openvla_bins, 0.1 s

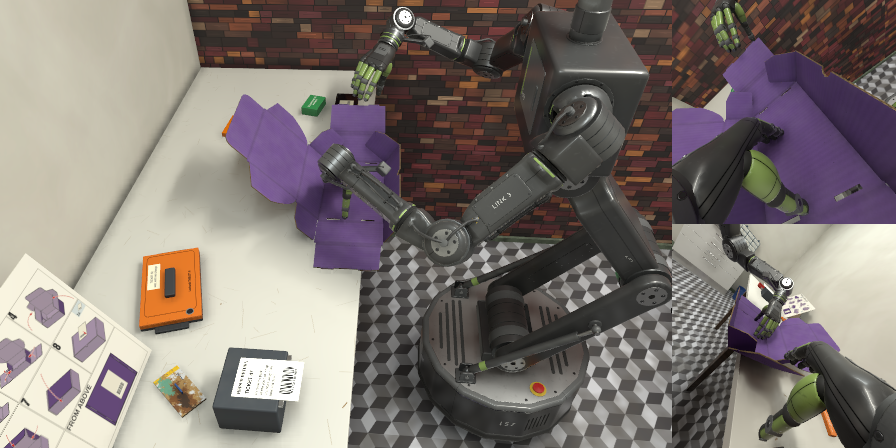R 101 -365 1549, -27 86 43, -39 31 -86, 96, tips 15 -12 123, 21 105 124, 4 105 126, -13 104 123, -28 99 105. L 27 -64 1388, 1 71 70, -8 70 -71, 96, tips 15 11 123, 21 -105 125, 4 -106 125, -13 -107 122, -28 -104 102. Base. Camera 1711, -2 -73 -68

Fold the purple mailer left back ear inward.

127 128 126 130 127 124 255 128 134 129 128 123 129 128 124 128 128 124 128 128 124 131 128 125 126 128 128 128 230 128 128 128 128 128 128 128 128 128 128 128 128 128 128 128 128 128 128
